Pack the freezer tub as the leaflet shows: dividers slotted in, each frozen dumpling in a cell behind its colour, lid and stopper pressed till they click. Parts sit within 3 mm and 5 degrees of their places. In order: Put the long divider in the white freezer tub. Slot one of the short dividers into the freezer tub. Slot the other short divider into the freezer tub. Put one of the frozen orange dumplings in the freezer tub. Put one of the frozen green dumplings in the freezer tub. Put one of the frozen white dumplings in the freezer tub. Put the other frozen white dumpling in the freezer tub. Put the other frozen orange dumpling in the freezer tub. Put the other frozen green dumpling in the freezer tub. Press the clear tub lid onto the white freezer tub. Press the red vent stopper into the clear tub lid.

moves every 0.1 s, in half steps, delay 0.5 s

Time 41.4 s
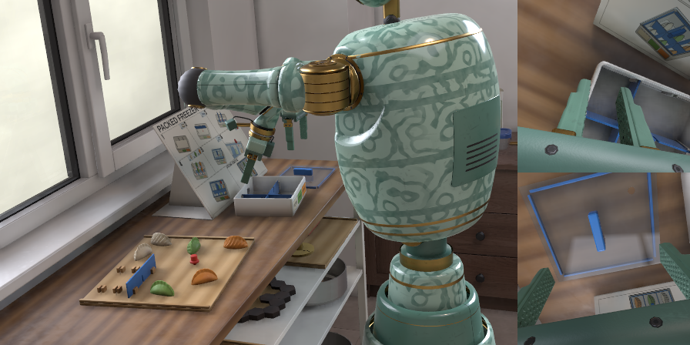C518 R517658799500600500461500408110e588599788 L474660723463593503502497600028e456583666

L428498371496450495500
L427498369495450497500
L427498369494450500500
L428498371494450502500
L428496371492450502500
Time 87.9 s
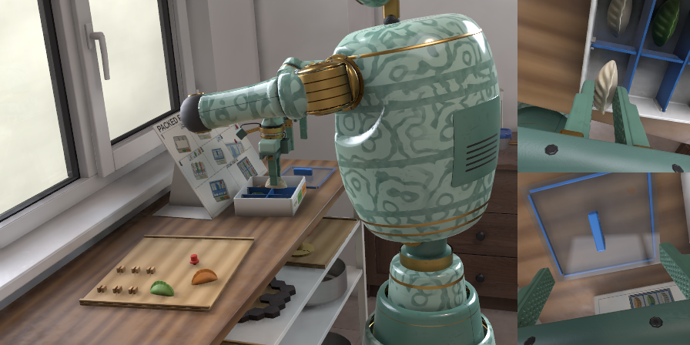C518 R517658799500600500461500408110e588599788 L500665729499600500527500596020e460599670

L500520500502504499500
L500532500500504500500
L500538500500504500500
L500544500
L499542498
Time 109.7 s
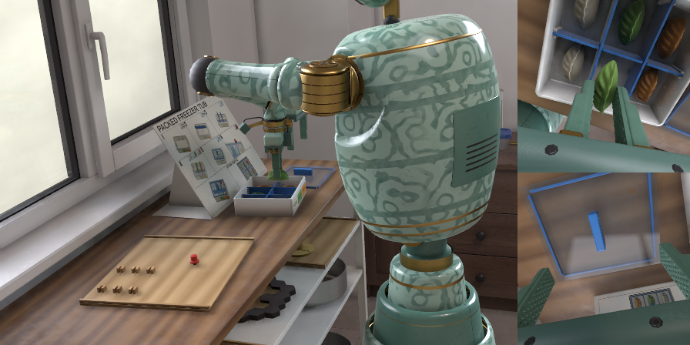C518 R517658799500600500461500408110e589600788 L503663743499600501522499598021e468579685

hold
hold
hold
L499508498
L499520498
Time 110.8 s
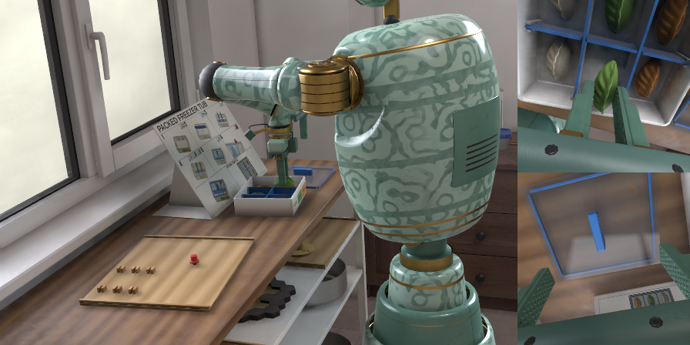C518 R517658799500600500461500408110e589600788 L504670744500600500526500597021e470585688

hold
L501504498
hold
hold
L500500500
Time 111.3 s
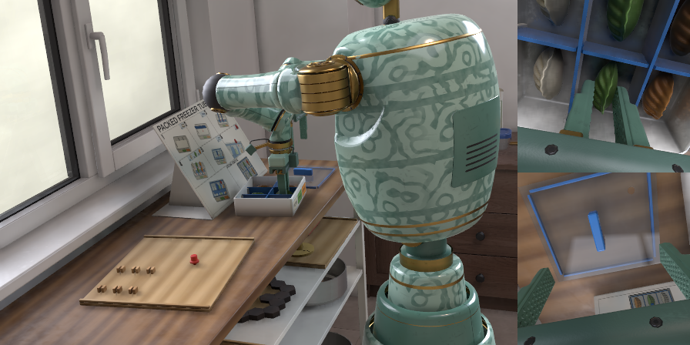C518 R517658799500600500461500408110e589600788 L504681744500600500526500597021e472591689

hold
hold
hold
hold
hold
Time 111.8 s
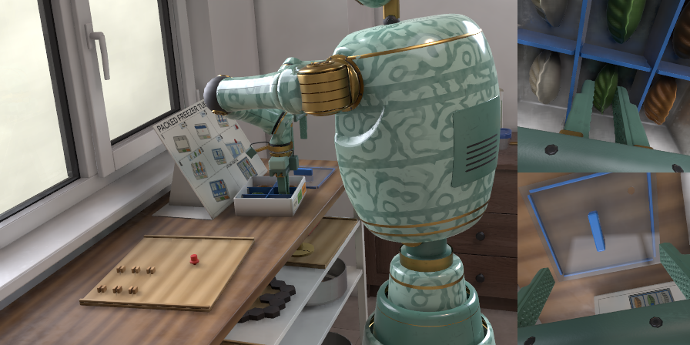C518 R517658799500600500461500408110e589600788 L504681744500600500526500597021e472592689

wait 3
R502510499500500500460 L500500500500500500505
R504522501500500500460 L500498500
R509544503500500500460 L501486498
R512562505500502500470 L501470498
R512566505 L501444496
R507560502 L495424491
R504554501 L481422470502502501500
R502550499 L464434444507506504500
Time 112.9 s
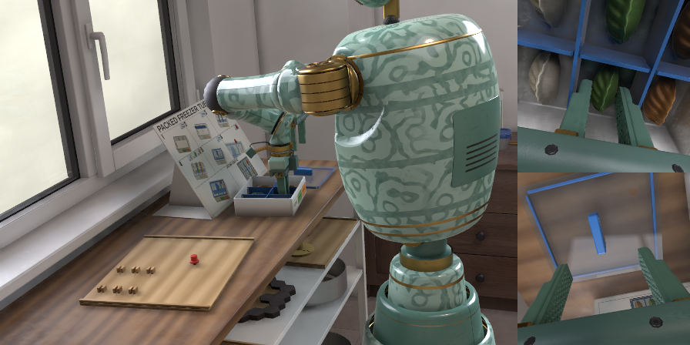C518 R518663800500600500461500408058e589602787 L504680744500600500526500597026e471591689

R502538499 L443458415512508507500
R499526498 L428482392513508509500
R499514498 L420496380513510509500
L419498376516510510500e454486349
L421498376516510510500e469488336
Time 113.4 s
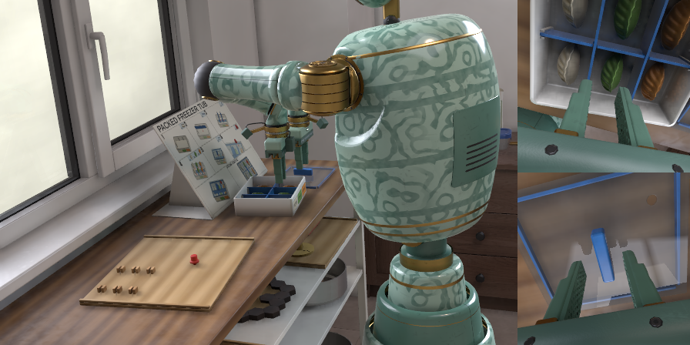C518 R520679801500600500461500408040e589611784 L500664738498600503528498596026e464579681

L421498376514510511500e486512316
L421500376514512511500e510542292
L421500376510514514500e540552294
L420498372505524517500e569544306
L424496373498534521500
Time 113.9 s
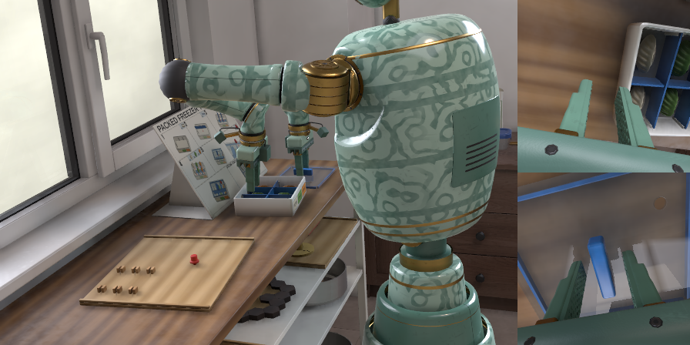C518 R520683800500600500461500408040e588613783 L480661708491598518536487592026e451573643

L437494375494544527500
R502498501498500501500 L447494380492548530500
R502498499 L458508396495540526500
L468524422502526520500
L482534455503512511500
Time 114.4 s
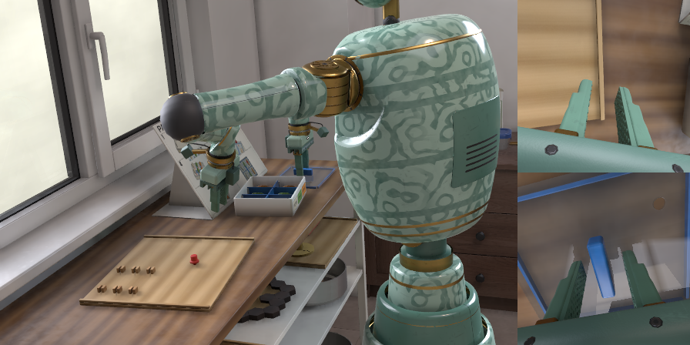C518 R520683800500600500461500408040e588613783 L459660675484595528555486582026e463584592

L492532481502504506500
L499518496
hold
L502500499
hold
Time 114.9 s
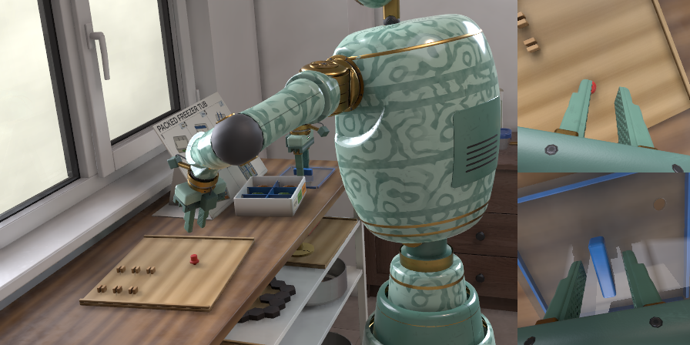C518 R520683800500600499461499408040e589613783 L449664652475591533579500562026e486588570

R500500500
hold
R500500500500500500460 L500502500500500500508
L498514499e490492507
R500496500 L495528497e477488513
R500486500 L494544495498502501500e467486521
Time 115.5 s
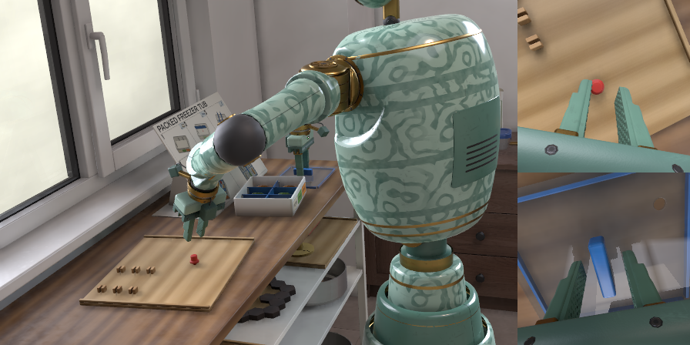C518 R520683800500600499461499408040e588613783 L449666652474591533579500562026e485588571

R501470498 L497552497e462490526
R501446498500498500500 L499550498e464494526
R501426496500492500500 L502538499e473500523
R493422485500474500500 L502520499
R488432472500452500500
R482454460500428500500
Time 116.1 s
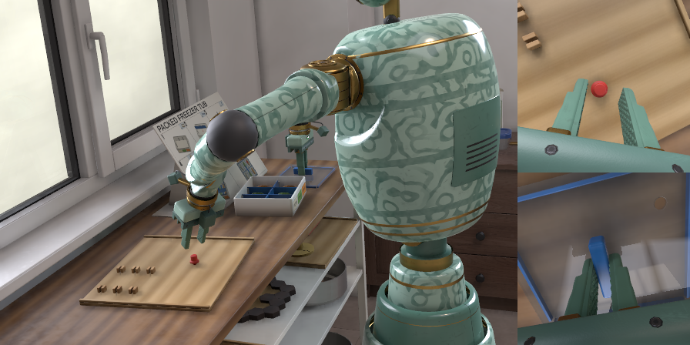C518 R520681800500600499461499408013e589611784 L448674651474591533579501561034e479585575

R479476450500412500500
R476488447500404500500
R476490447500404500500
R476490447500402500500
R475490445500402500500
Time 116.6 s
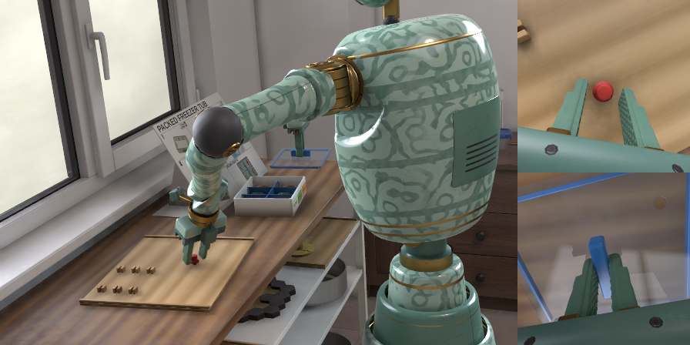C518 R518664797500600500485500401013e589602788 L448680651474591533579501561034e475585578

R476488447500404500500
R476488447500404500500
R476490447500404500500
R476490447500404500500
R476490449500404500500
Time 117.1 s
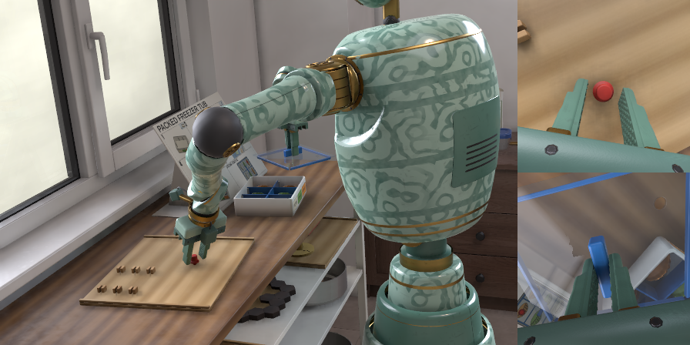C518 R511661783500600500567500426013e582597786 L448680651474591533579501561034e475585578

R476488447501402502500
R476490447501404502500
R476488447500404500500
R476490449500406500500
R477492453500410500500
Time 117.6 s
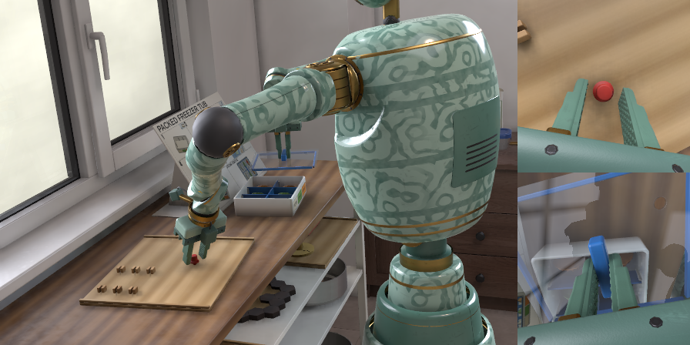C518 R504659768500600500600500506013e574591782 L448680651474591533579501561034e475585578

R482504460500424500500
R486514469500442500500
R492524481500466500500
R497524490500484500500
R501516498
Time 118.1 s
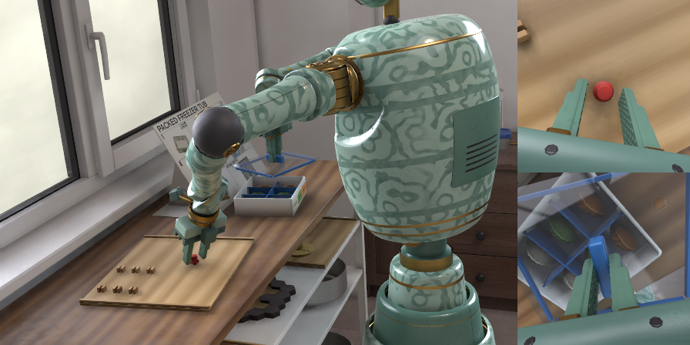C518 R498656755500600500559500581013e565586775 L448680651474591533579501561034e475585578

hold
hold
R500498500
hold
hold
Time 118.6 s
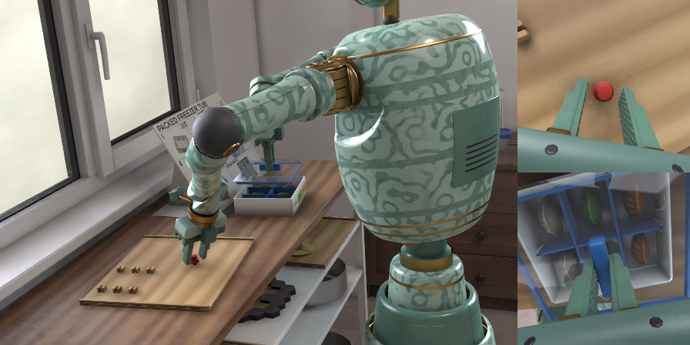C518 R495661749500600500525500597013e562588772 L448680651474591533579501561034e475585578

hold
hold
R500498500
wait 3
R499498498
R499500496
R496504493
R496506493
R496506493501500502500
R499508496
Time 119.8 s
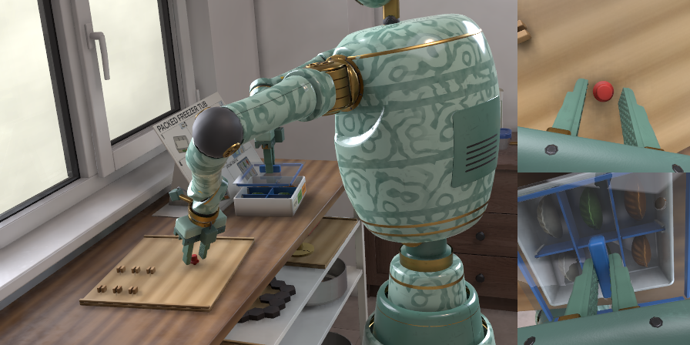C518 R495662749500600500525500597013e561589772 L448680651474591533579501561034e475585578

R499508498
R499510498
R501510498
R502510499
R501510502
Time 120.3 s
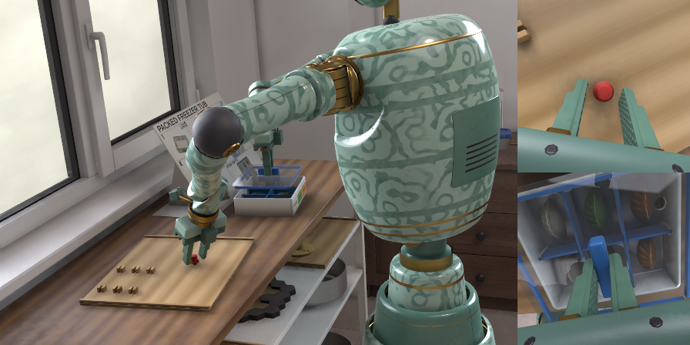C518 R494663747499600500525500597013e560590771 L448680651474591533579501561034e475585578

R500510500
R501510498
R502508499
R502506499
R500506500
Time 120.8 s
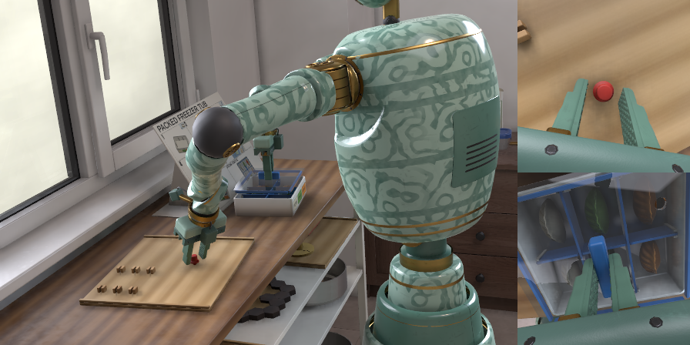C518 R494666747499600500525500597013e560592770 L448680651474591533579501561034e475585578

R500506500
R500506500
R502508499
R502510499
R500512500
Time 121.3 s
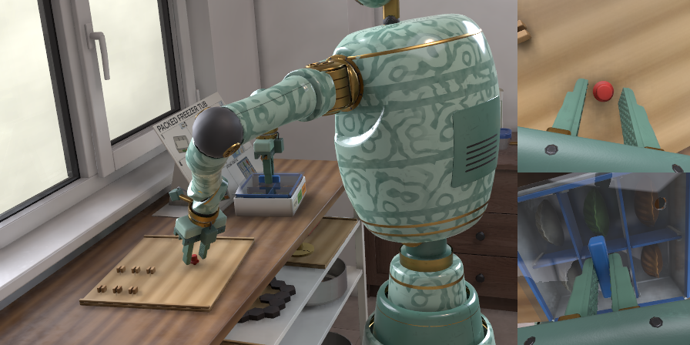C518 R494669747499600500525500597013e560593770 L448680651474591533579501561034e475585578

R500514500
R498500501500500500500
R500500500499500498500
hold
hold
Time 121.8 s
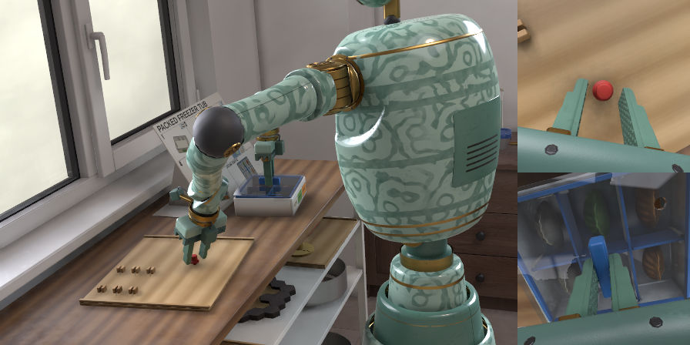C518 R494670747497600501526500597013e561594770 L448680651474591533579501561034e475585578

hold
hold
hold
R500502500499500496500
R500506500
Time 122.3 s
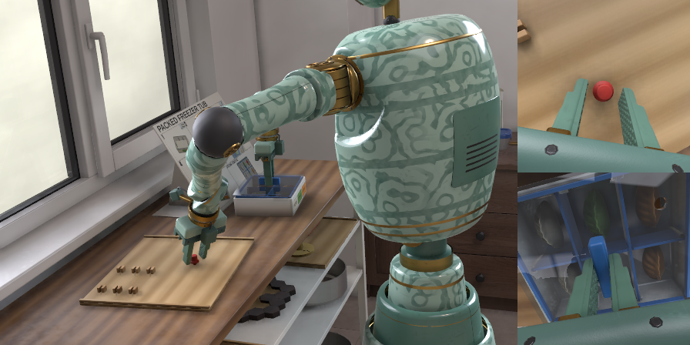C518 R494670747498600501526500597013e561594770 L448680651474591533579501561034e475585578

R500510500
R500514500
R500516500
R500520500
R500522500
R498500501500500500500
hold
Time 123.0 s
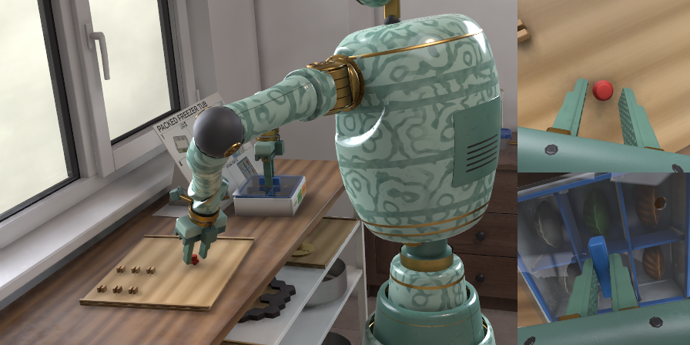C518 R494670747498600500526500597013e560594770 L448680651474591533579501561034e475585578

hold
hold
hold
hold
R500500500501500502527 L500500500500500500466
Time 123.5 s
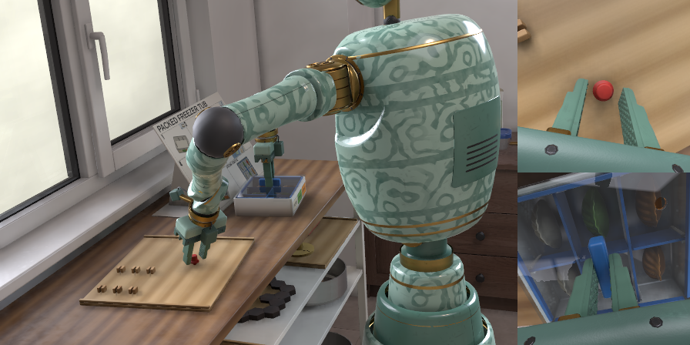C518 R494671747500600500526500597013e560595769 L448680651474591533579501561034e475585578

hold
hold
hold
hold
R500490500 L502490499
R500476500 L502478499
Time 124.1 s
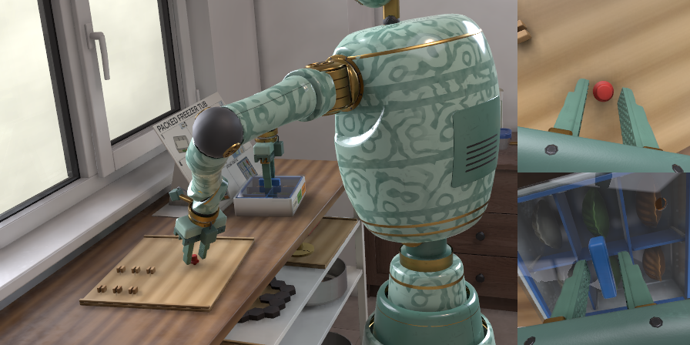C518 R494671747500600500526500597040e560595769 L448680651474591533579501561015e475585578

R504454505 L502456499
R509436516 L501432504
R518432545 L503424524500498500500
R529444577 L505430551500496500500
R540462605 L509450587500494500500
R547478620 L516474616499492498500
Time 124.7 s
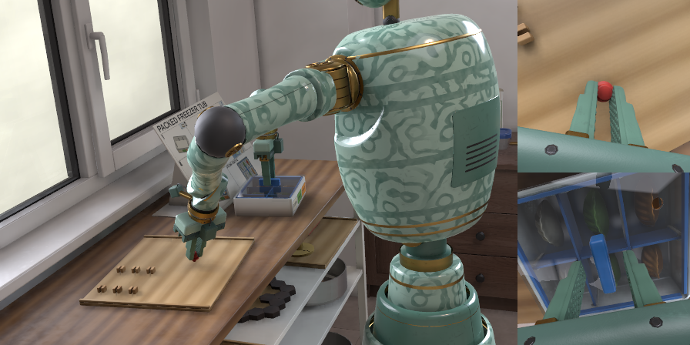C518 R494666747499600500526500597040e560591770 L448676651474591533579501561014e478584576

R548484625 L528490634500492500500
R549486627 L537494637500492500500
R549484627 L548494632500492500500e421504653
R549484627 L555492628500492500500e440502660
R545486616 L563492625501492502500e460506665
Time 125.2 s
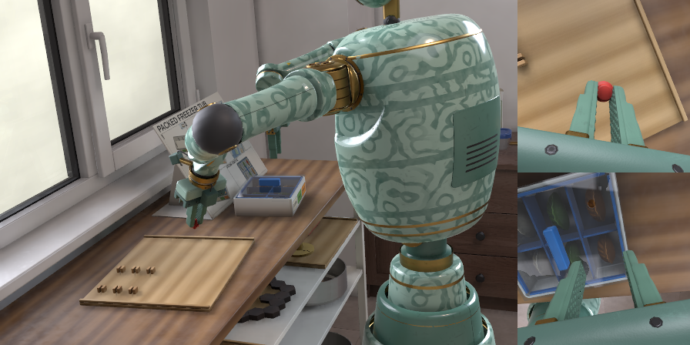C518 R502653769499600500526500597040e572582781 L450661668473591531577501564014e470584583

R538490597 L570494621502492499500e480508663
R528490571 L572494622502492499500
R518494545 L570494623502492499500
R509496522 L567494624502494499500
R504498507 L564494623502494499500
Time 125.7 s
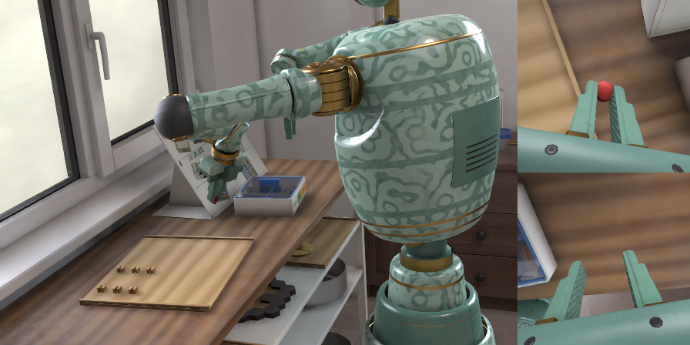C518 R514650802499600500526500597040e585580789 L463660703470591529571501570014e451586624

L560492624500492500500
L555494621500492500500e566490622
L546502605502494499500e564488600
L534512584504496501500
L520524552
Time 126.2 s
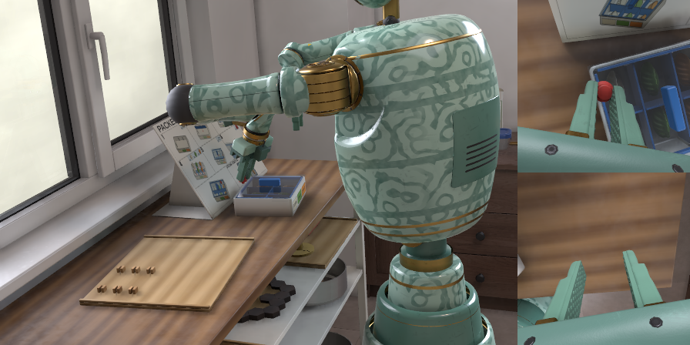C518 R518649813499600500526500597040e586580789 L480659736468591527566501575014e456589665

L507526523
L499520504
L498508501500500500500
hold
hold
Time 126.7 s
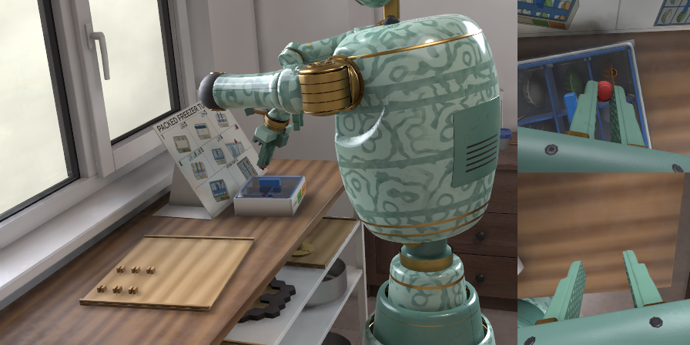C518 R519649813499600500526500597040e586580789 L491661760466591525561501579014e471590688

hold
hold
hold
hold
L498500501
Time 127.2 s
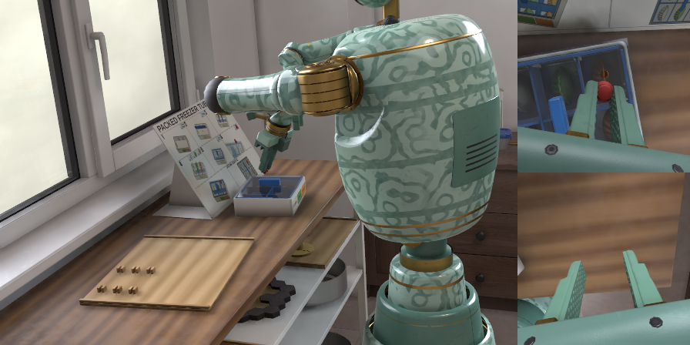C518 R518649813499600500526500597040e586580789 L491664761466591525561501579014e472592689

L494502502
L493504504499500498500
L492504507
L492504507
L493504504
L493502504
L493502504499500498500
L495506504
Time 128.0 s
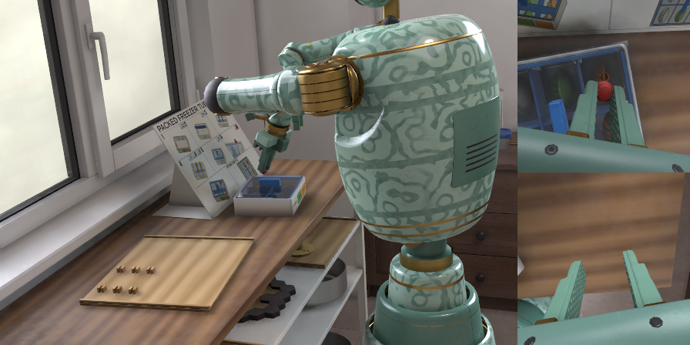C518 R518649813499600500526500597040e586580789 L490664762467591525561500579014e472593689

L495508504
L498508501
L500508500
L500508500
L500506500
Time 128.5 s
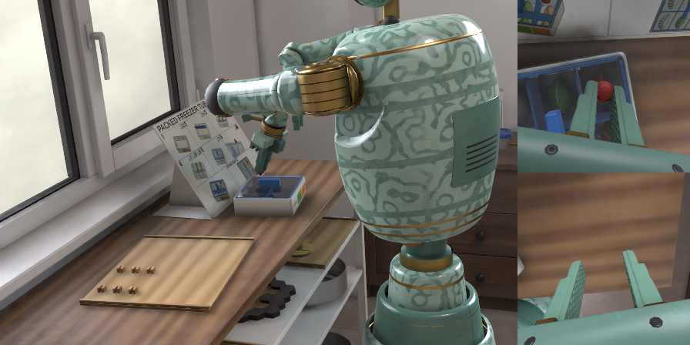C518 R518649813499600500526500597040e586580789 L488665764468592525561500579014e472594689

L501506498
L501508498
L499508498
L499508498
L499508498
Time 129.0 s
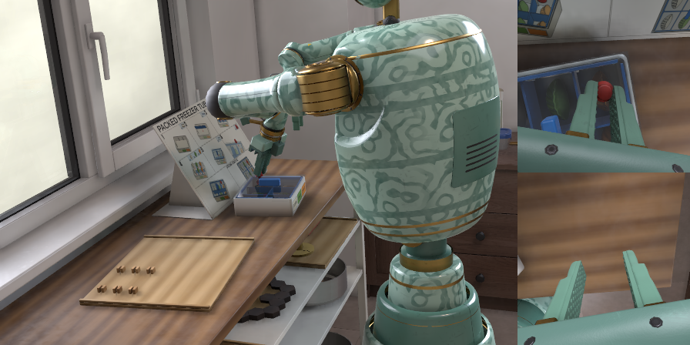C518 R518649813499600500526500597040e586580789 L487668764468591525561500579014e473595689

L499512498
L499514498498500499500
L500500500500500500500
hold
L499498498499500498500
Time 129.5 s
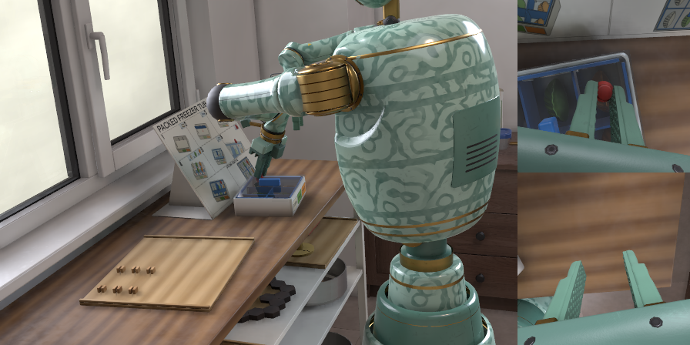C518 R519648813499600500526500597040e586580789 L487669764468591525561500579014e473596689

hold
hold
hold
L499498498498500501526
hold
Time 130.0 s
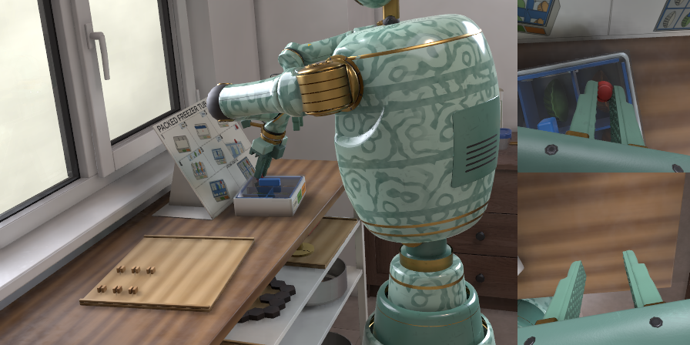C518 R518649813499600500526500597040e586580789 L487670764468591525561500579014e473596689

hold
hold
L502498499
L502488499
L502474499
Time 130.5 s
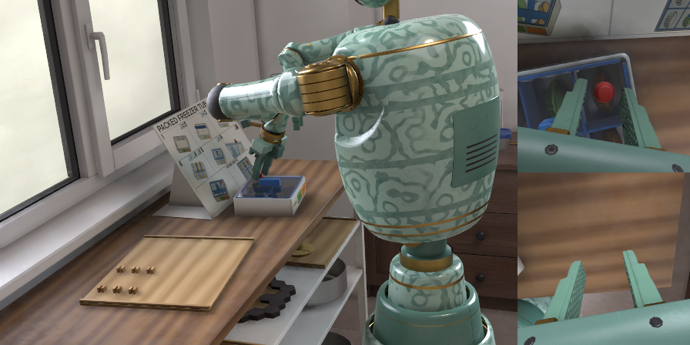C518 R518649813499600500526500597040e586580789 L487670764468591524561501579040e473596689

L501454498
L503436497
L515424493
L528424489
L541436483
L548450479
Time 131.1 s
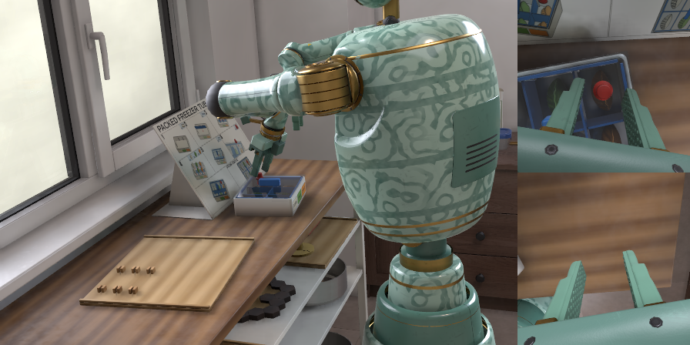C518 R518649813499600500526500597040e586580789 L487665764468591524561501579040e472593689

L542466481
L528480489
L515490495
hold
hold
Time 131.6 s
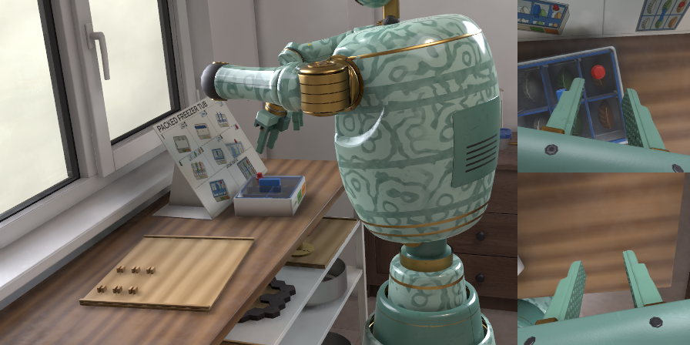C518 R518649813499600500526500597040e586580789 L495647761468591525561501579040e471581689

L499500498
hold
hold
hold
hold
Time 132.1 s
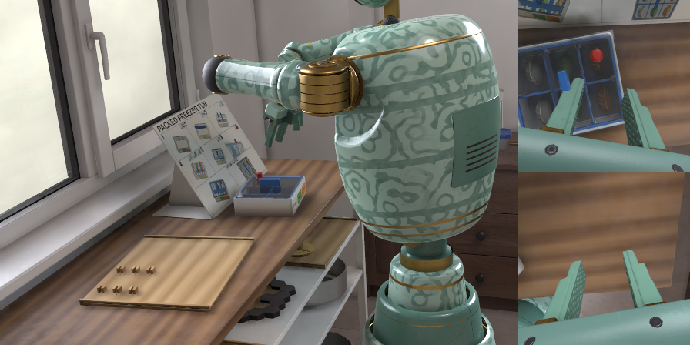C518 R518649813499600500526500597040e586580789 L499644759468591524561501579040e472579690

hold
hold
hold
hold
hold
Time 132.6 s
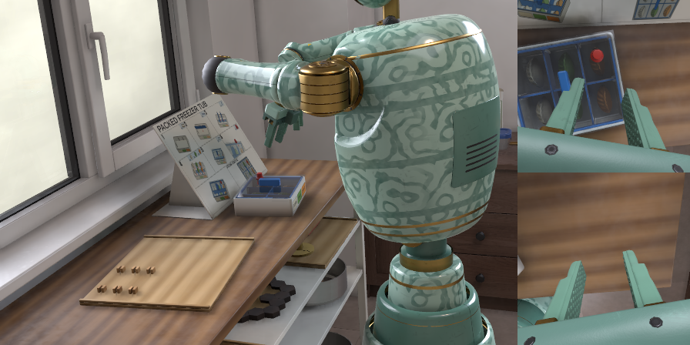C518 R518649813499600500526500597040e586580789 L499645759468591524561501579040e472580690

hold
hold
hold
hold
hold
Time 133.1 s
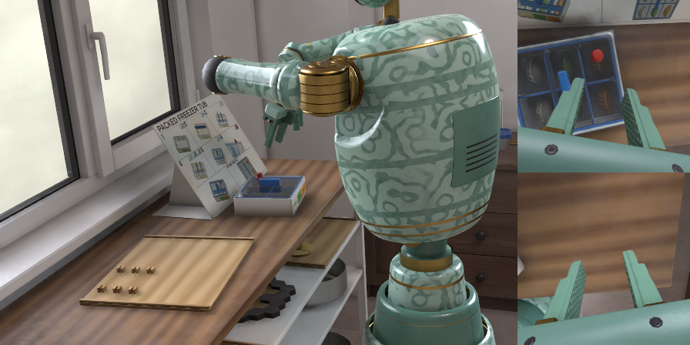C518 R518649813499600500526500597040e586580789 L499645759468591524561501579040e472580690

done
